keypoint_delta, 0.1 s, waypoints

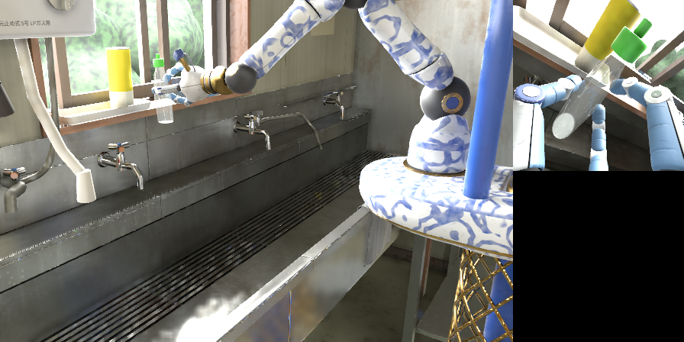R -238 182 1250, -81 17 56, 56 -8 83, 38, tips 0 -32 147, 19 13 145, -23 14 145. Camera 716, 0 31 95, 100 0 0

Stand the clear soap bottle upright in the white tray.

R477467495495498476466501458t500517494i500489498m504488496
